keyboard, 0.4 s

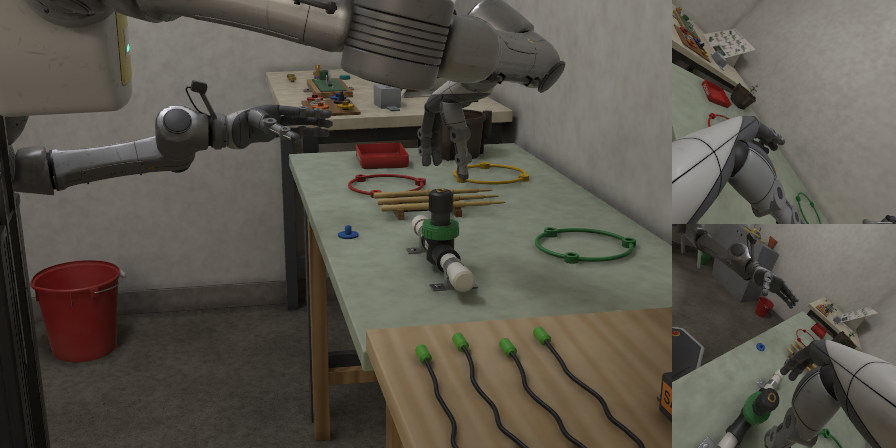R 160 325 1329, 0 100 0, -34 0 94, 78, tips 11 4 134, 26 98 136, 6 98 135, -11 44 71. L -54 309 1562, 90 7 -43, -44 3 -90, 104, tips 9 10 133, 25 -112 135, 7 -113 135, -11 -113 131. Camera 500, -1 30 95, 100 2 0

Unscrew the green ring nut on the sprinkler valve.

R> a2 f5 w1 x3 thumb 0 2 0 index 0 -2 0 middle 0 -3 0
